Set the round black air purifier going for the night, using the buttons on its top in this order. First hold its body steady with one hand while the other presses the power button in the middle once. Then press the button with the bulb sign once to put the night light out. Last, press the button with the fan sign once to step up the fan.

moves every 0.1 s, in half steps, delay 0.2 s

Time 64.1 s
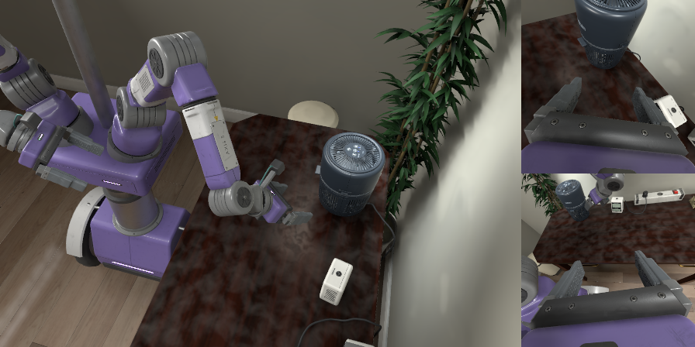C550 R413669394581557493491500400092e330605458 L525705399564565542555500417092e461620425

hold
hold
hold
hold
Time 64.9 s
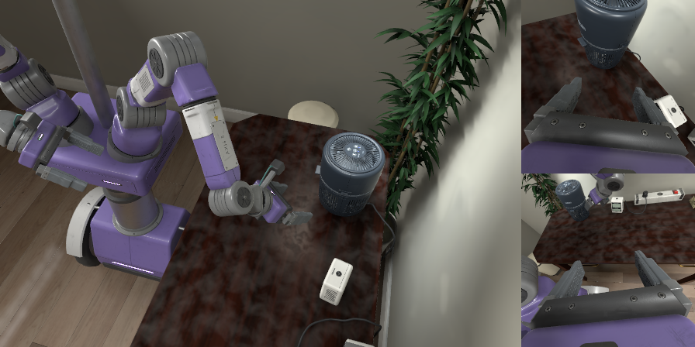C550 R413669394581557493491500400092e330605458 L525705399564565542555500417092e461620425

hold
hold
hold
hold
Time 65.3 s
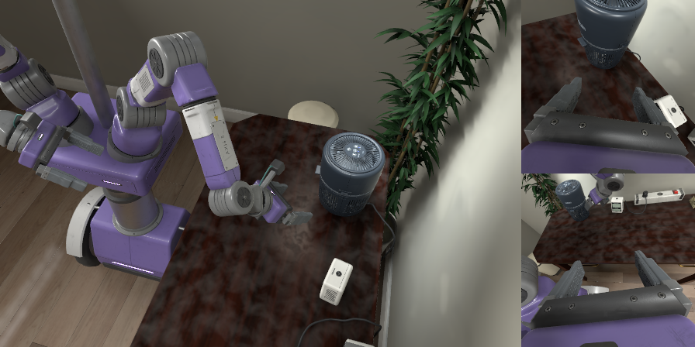C550 R413669394581557493491500400092e330605458 L525705399564565542555500417092e461620425

hold
hold
hold
hold
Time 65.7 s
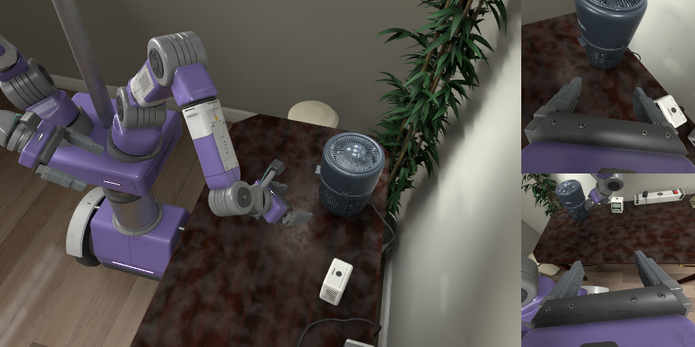C550 R413669394581557493491500400092e330605458 L525705399564565542555500417092e461620425

hold
hold
hold
hold
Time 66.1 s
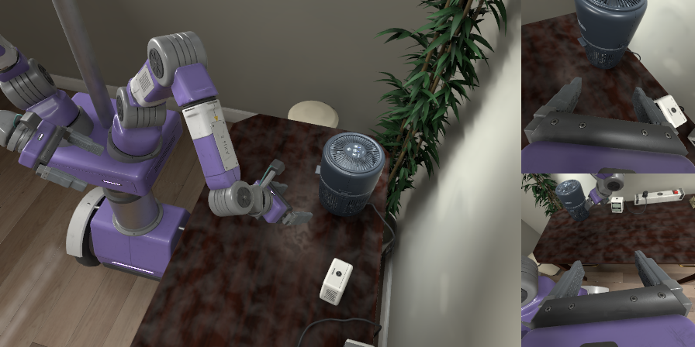C550 R413669394582557493491500400092e330605458 L525705399564565542555500417092e461620425

hold
hold
hold
hold
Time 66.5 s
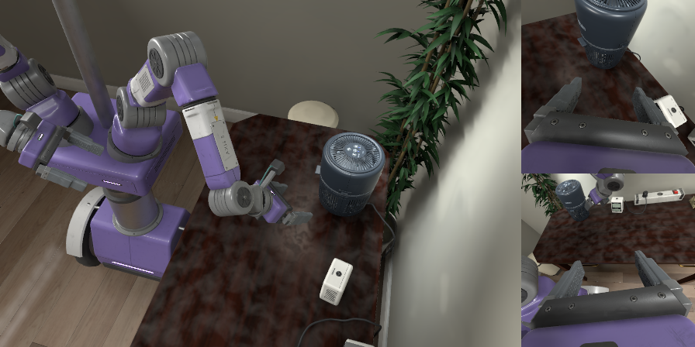C550 R413669394581557493491500400092e330605458 L525705399564565542555500417092e461620425

hold
hold
hold
hold
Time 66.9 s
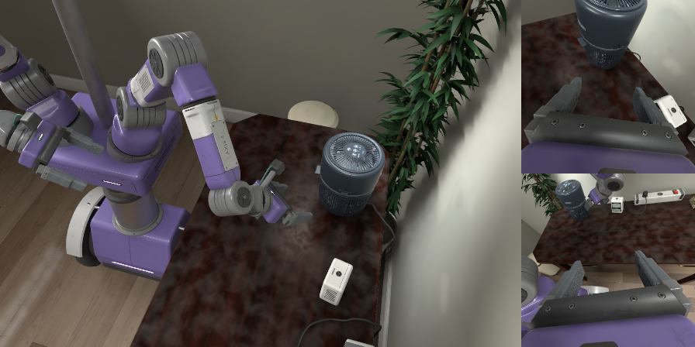C550 R413669394581557493491500400092e330605458 L525705399564565542555500417092e461620425

hold
hold
hold
hold
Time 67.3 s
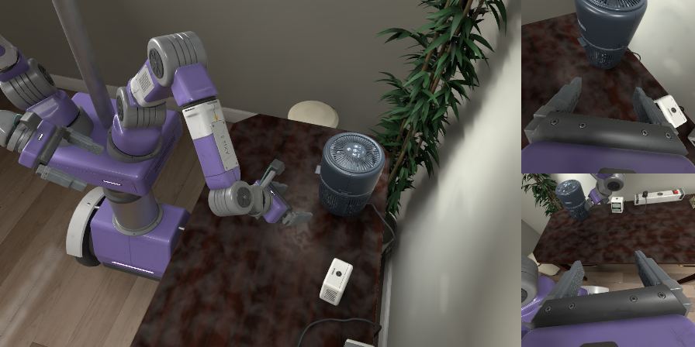C550 R413669394581557493491500400092e330605458 L525705399564565542555500417092e461620425

hold
hold
hold
hold
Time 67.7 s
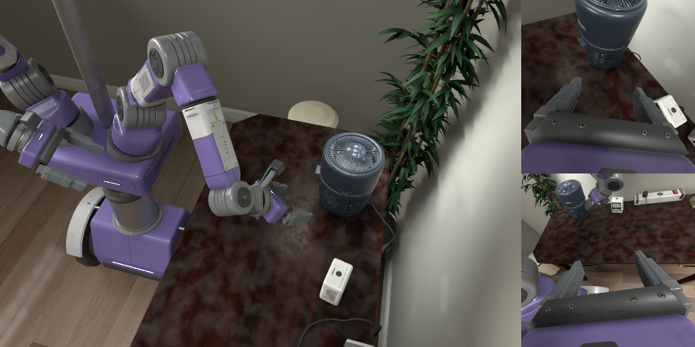C550 R413669394581557493491500400092e330605458 L525705399564565542555500417092e461620425

hold
hold
hold
hold
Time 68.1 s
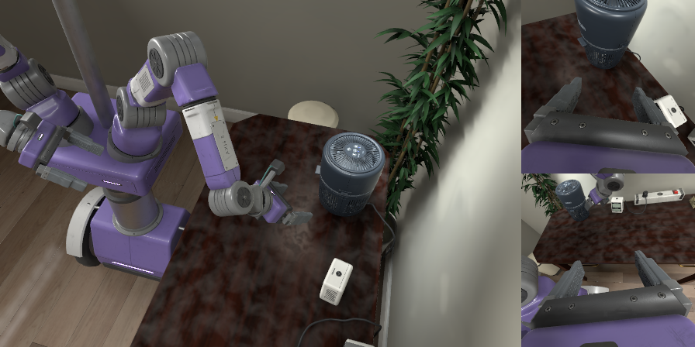C550 R413669394581557493491500400092e330605458 L525705399564565542555500417092e461620425

hold
hold
hold
hold
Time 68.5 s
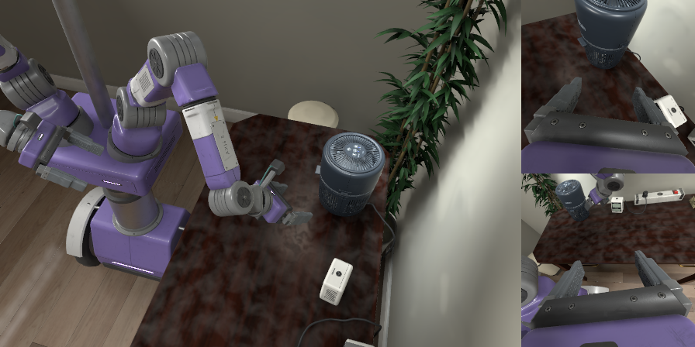C550 R413669394581557493491500400092e330605458 L525705399564565542555500417092e461620425

hold
hold
hold
hold
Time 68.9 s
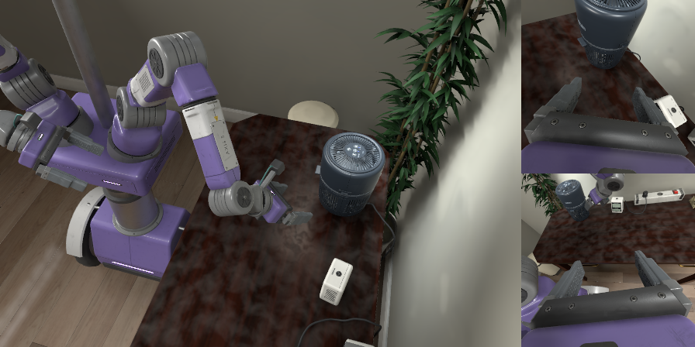C550 R413669394582557493491500400092e330605458 L525705399564565542555500417092e461620425

hold
hold
hold
hold
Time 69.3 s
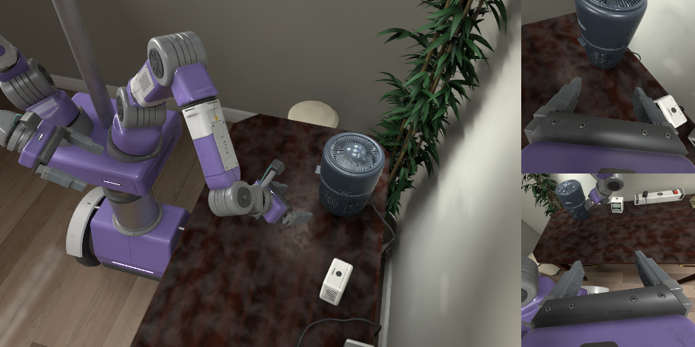C550 R413669394581557493491500400092e330605458 L525705399564565542555500417092e461620425

hold
hold
hold
hold
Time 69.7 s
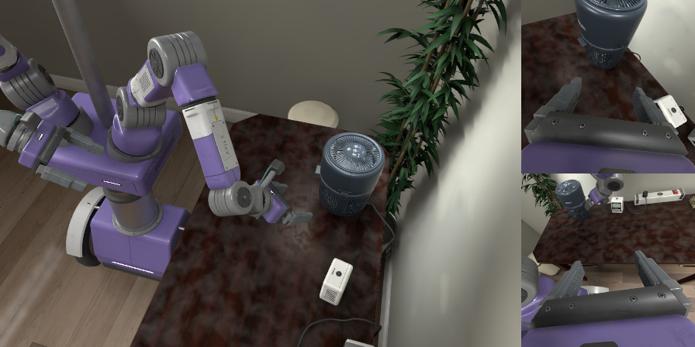C550 R413669394581557493491500400092e330605458 L525705399564565542555500417092e461620425

hold
hold
hold
hold
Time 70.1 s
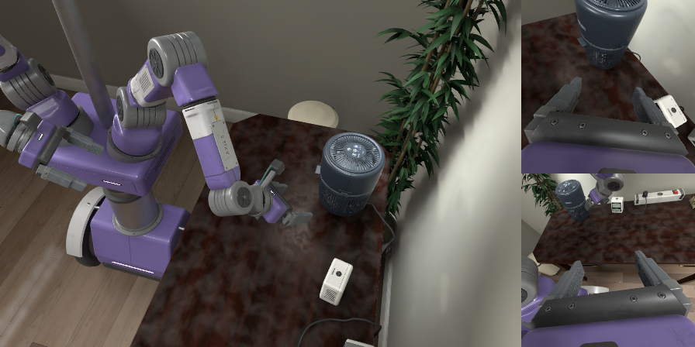C550 R413669394581557493491500400092e330605458 L525705399564565542555500417092e461620425

hold
hold
hold
hold
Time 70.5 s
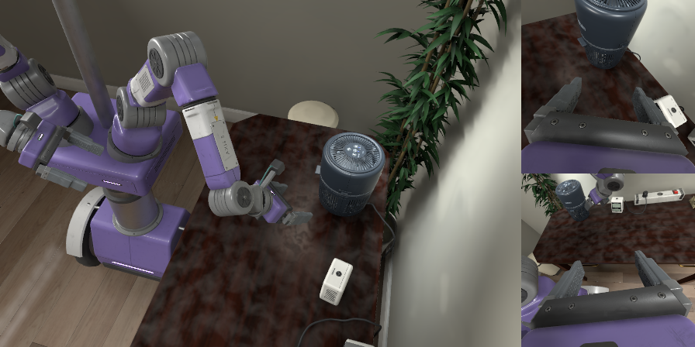C550 R413669394581557493491500400092e330605458 L525705399564565542555500417092e461620425

hold
hold
hold
hold
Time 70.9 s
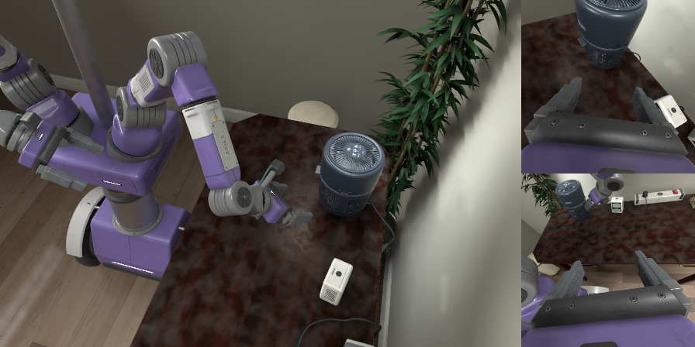C550 R413669394581557493491500400092e330605458 L525705399564565542555500417092e461620425

hold
hold
hold
hold
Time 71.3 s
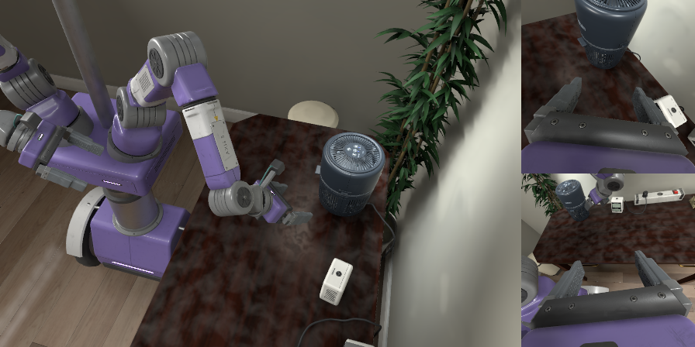C550 R413669394581557493491500400092e330605458 L525705399564565542555500417092e461620425

hold
hold
hold
hold
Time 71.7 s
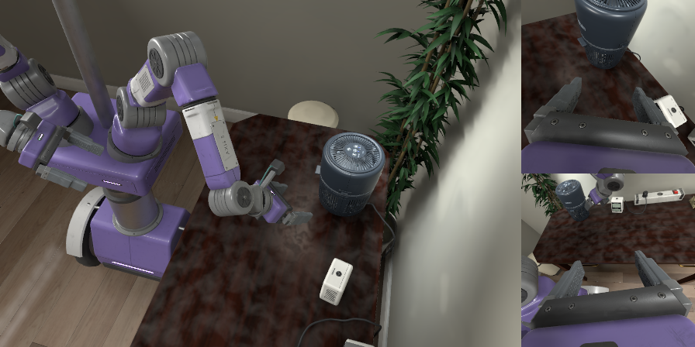C550 R413669394582557493491500400092e330605458 L525705399564565542555500417092e461620425

hold
hold
hold
hold
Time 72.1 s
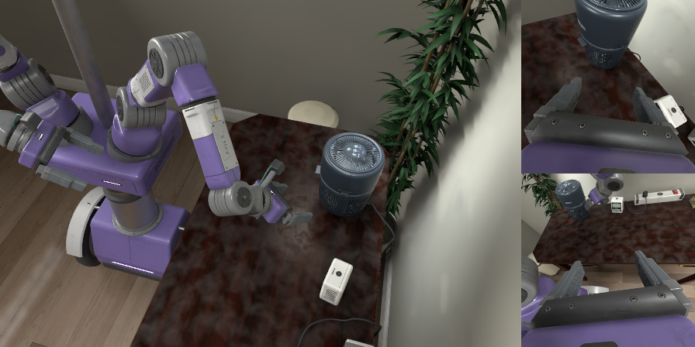C550 R413669394581557493491500400092e330605458 L525705399564565542555500417092e461620425

hold
hold
hold
hold
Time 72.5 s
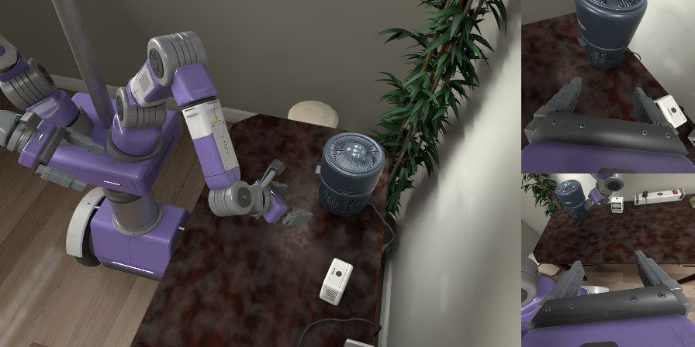C550 R413669394582557493491500400092e330605458 L525705399564565542555500417092e461620425

hold
hold
hold
hold
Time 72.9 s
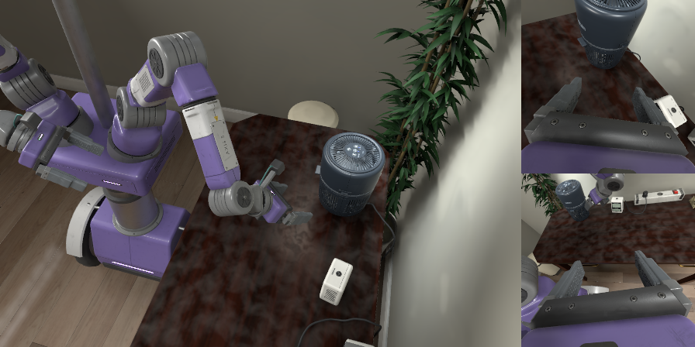C550 R413669394581557493491500400092e330605458 L525705399564565542555500417092e461620425

hold
hold
hold
hold
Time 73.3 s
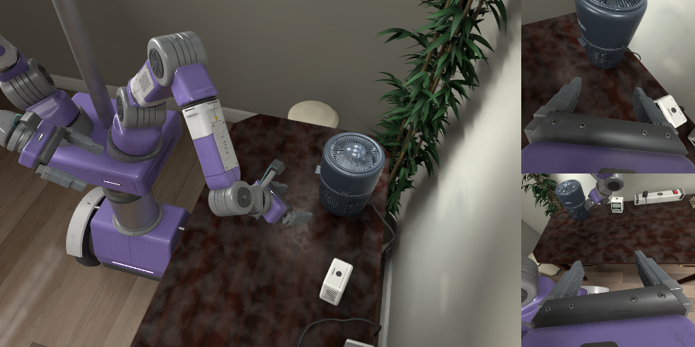C550 R413669394581557493491500400092e330605458 L525705399564565542555500417092e461620425

hold
hold
hold
hold
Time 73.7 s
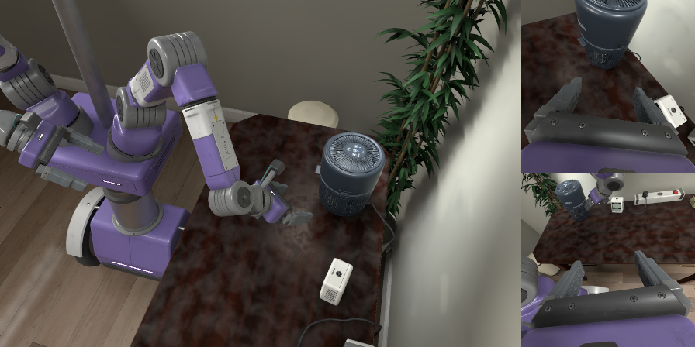C550 R413669394582557493491500400092e330605458 L525705399564565542555500417092e461620425

hold
hold
hold
hold
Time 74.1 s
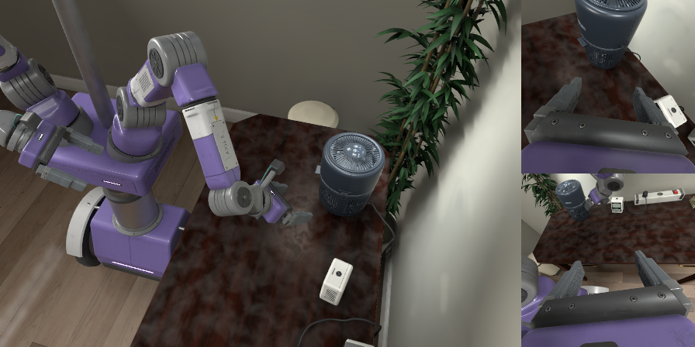C550 R413669394581557493491500400092e330605458 L525705399564565542555500417092e461620425

hold
hold
hold
hold
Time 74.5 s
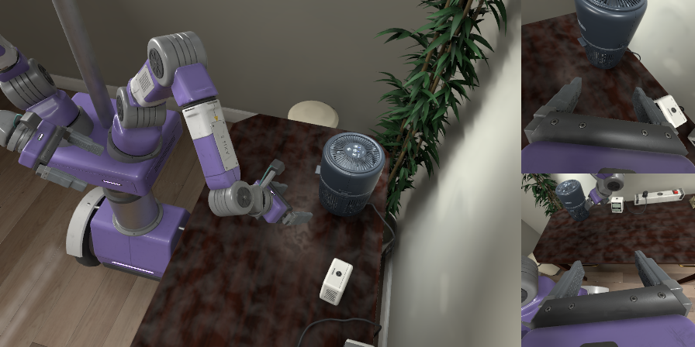C550 R413669394581557493491500400092e330605458 L525705399564565542555500417092e461620425

hold
hold
hold
hold
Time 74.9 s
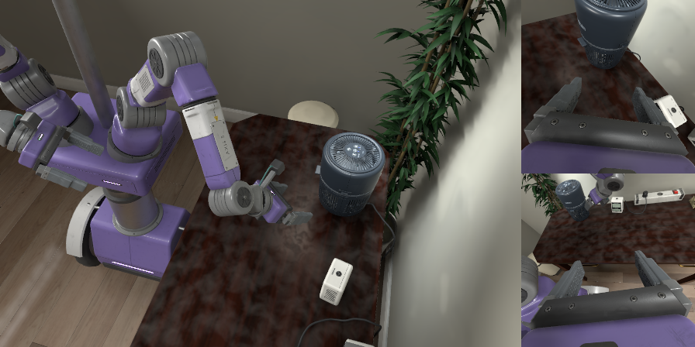C550 R413669394581557493491500400092e330605458 L525705399564565542555500417092e461620425

done
